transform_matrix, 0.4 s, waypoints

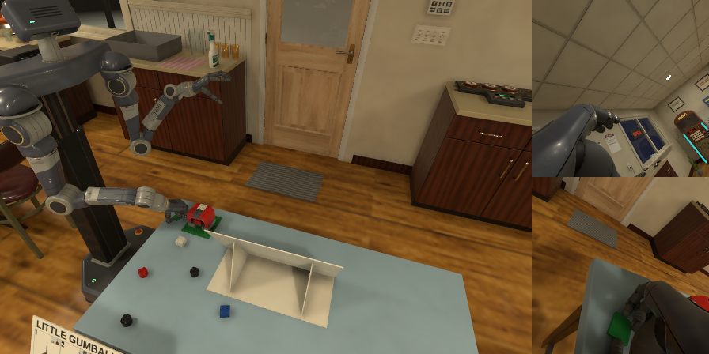R 400 3 -4, 1 0 -100, 38 92 0, 17, tips 17 24 107, 17 70 107, 7 44 74, -10 40 66, -21 39 59. L 467 390 448, 89 24 -38, -36 -10 -93, 96, tips 15 12 123, 21 -106 124, 4 -106 125, -13 -107 122, -28 -104 102. Base. Camera 1049 -747 955, -25 75 -61, 94 33 3
right matrix: -0.923 0.385 0.006 0.400 0.385 0.923 0.001 0.003 -0.005 0.003 -1.000 -0.004; gripper: 0.017; thumb: 0.017 0.024 0.107; index: 0.017 0.070 0.107; middle: 0.007 0.044 0.074; ring: -0.010 0.040 0.066; little: -0.021 0.039 0.059
left matrix: 0.260 -0.363 0.895 0.467 -0.966 -0.095 0.242 0.390 -0.003 -0.927 -0.375 0.448; gripper: 0.096; thumb: 0.015 0.012 0.123; index: 0.021 -0.106 0.124; middle: 0.004 -0.106 0.125; ring: -0.013 -0.107 0.122; little: -0.028 -0.104 0.102
base: 0.000 0.000 0.000

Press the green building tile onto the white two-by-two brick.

right matrix: -0.923 0.384 0.004 0.399 0.384 0.923 -0.002 0.003 -0.004 0.000 -1.000 -0.005; gripper: 0.000; thumb: 0.018 0.035 0.103; index: 0.018 0.060 0.104; middle: 0.007 0.044 0.069; ring: -0.010 0.040 0.061; little: -0.020 0.040 0.055
base: 0.000 0.000 -0.001
